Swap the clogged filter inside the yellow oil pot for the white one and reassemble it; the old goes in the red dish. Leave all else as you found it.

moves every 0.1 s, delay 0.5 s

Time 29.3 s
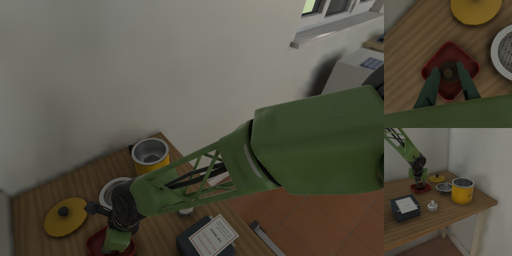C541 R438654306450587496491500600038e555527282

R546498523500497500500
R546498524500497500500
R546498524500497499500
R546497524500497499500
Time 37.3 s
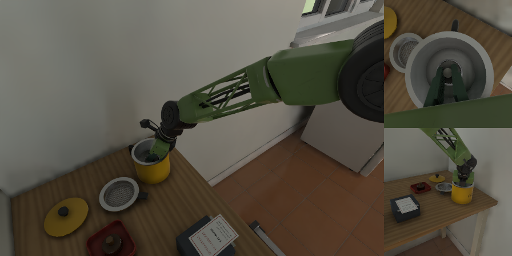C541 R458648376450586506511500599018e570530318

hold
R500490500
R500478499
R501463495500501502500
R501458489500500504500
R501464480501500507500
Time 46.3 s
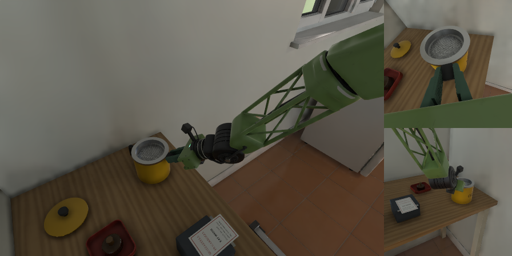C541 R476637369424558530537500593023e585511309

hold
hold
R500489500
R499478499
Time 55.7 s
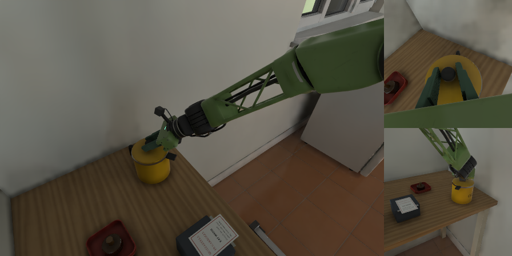C541 R455630376419558510512500599040e579521317

R505490499
R511479499500500500521
R522468498
R529465497500500500540
R534464496500500500530
R533469496500500499525
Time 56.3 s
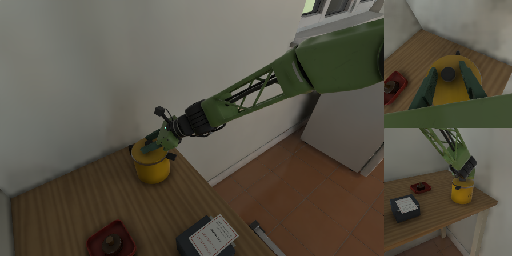C541 R455630376419558510512500599048e579521317

R526478497
R517484497500499500503
R510492498
R506495500
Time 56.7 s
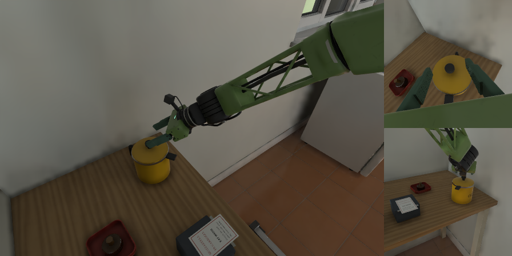C541 R465616375419558510512500599083e588511314

hold
R500500500
R500500500
hold
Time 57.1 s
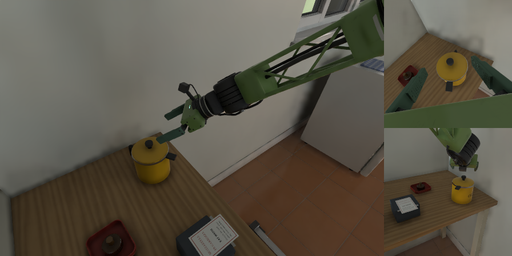C541 R475607373419558510512500599104e598502310

hold
hold
hold
hold
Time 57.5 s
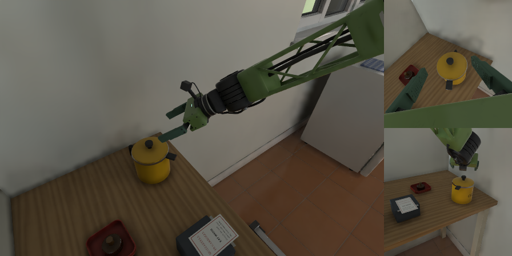C541 R476606373419558509512500599104e600501309

hold
hold
hold
hold
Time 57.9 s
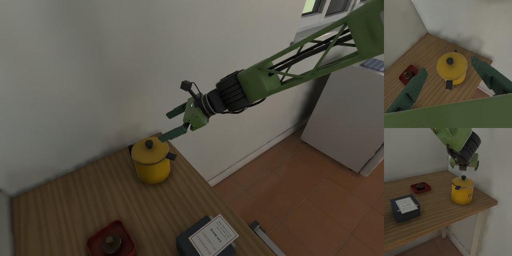C541 R476606374419558509512500599104e600500309

hold
hold
hold
hold
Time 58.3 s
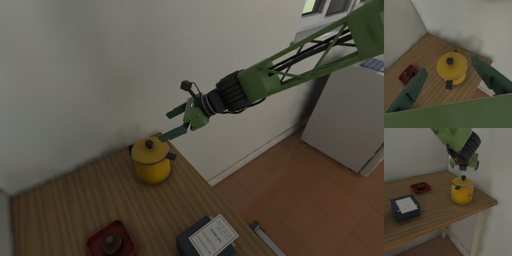C541 R476606374419558509512500599104e600500309

done
